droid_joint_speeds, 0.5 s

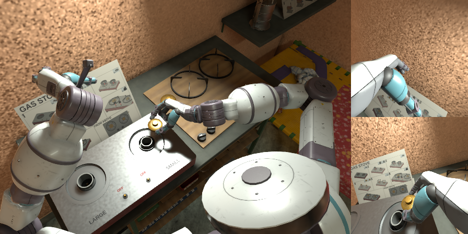R joints 121 51 -81 135 -134 58 -61, 638 40 134, 7 74 -67, 99 -10 0, 34, tips 22 21 153, 21 95 154, 8 55 79. L joints 113 51 -33 124 42 -107 109, 738 280 412, 70 -38 -61, -55 -83 -11, 119, tips 21 13 152, 30 -130 154, 6 -130 154. Torso joints 290. Camera 64 254 1013, 52 -27 -81, -44 -90 2

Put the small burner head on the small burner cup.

[-0.06, -0.19, -0.04, 0.02, -0.11, 0.00, 0.04, 0.84, 0.000, 0.000, 0.000, 0.000, 0.000, 0.000, 0.000, 0.000, 0.000, 0.00, 0.00, 0.00, 0.00, 0.00, 0.00, 0.00, 0.00, 0.000, 0.000, 0.000, 0.000, 0.000, 0.000, 0.000, 0.000, 0.000, 0.001]
